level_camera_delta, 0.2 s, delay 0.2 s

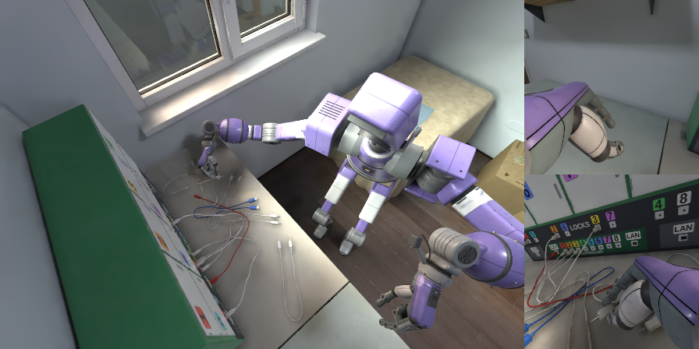R -284 949 612, 48 66 -58, -77 0 -63, 0, tips 7 38 123, 22 54 126, 7 44 64, -10 42 57. L 239 704 46, -60 79 -9, 9 19 98, 13, tips 15 -27 124, 15 -67 125, 6 -44 74, -10 -40 66. Base. Camera 1006, -6 84 54, 100 7 0

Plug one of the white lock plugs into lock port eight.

R476456504503533503500t509519493i497481491m500501499r500501499 L500500500500500500501t500501500i500500500m500500500r500500501 B500500500
